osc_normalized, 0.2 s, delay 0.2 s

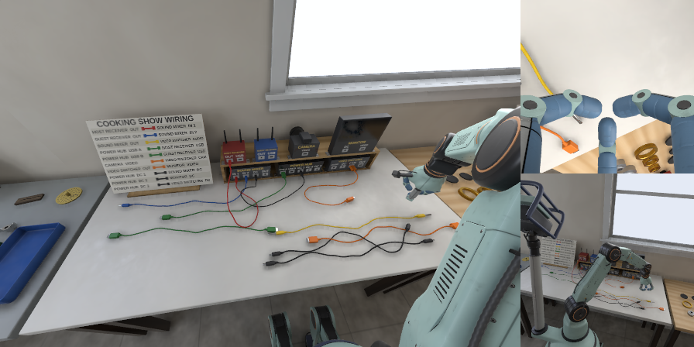R 394 -435 73, 15 -24 -96, 56 -78 29, 13, tips 0 -15 132, 13 7 133, -13 7 133. Base. Head -8 45. Camera 61 199 596, 70 -10 -71, -14 -99 0

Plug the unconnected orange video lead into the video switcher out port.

[-0.145, -0.134, -0.002, -0.020, -0.002, -0.221, 0.81, 0.000, 0.000, 0.000, 0.000, 0.000, 0.000, 0.000, 0.000, 0.000, 0.000, 0.000, 0.000, 0.000, 0.000]
